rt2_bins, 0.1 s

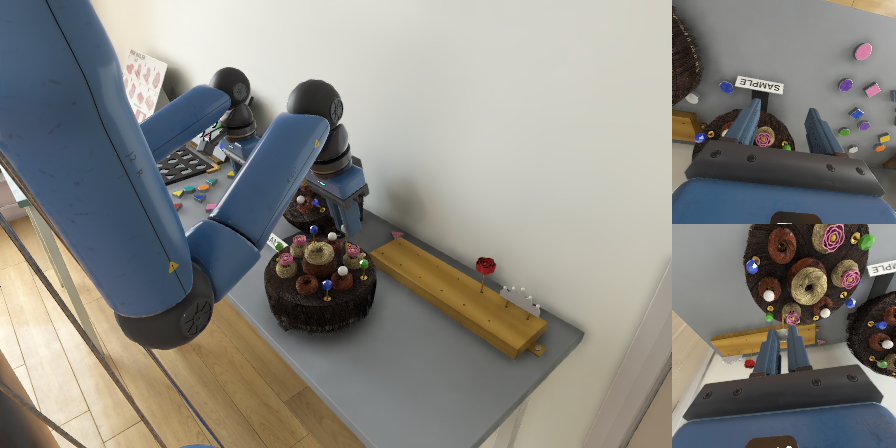R 454 -80 200, 26 2 -96, -6 100 0, 15. L 428 236 147, 7 0 -100, -5 100 0, 63. Camera 59 -595 620, 49 68 -54, 80 -59 -2

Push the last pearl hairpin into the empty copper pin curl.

0 111 130 127 128 128 128 229 128 128 128 128 128 128 83
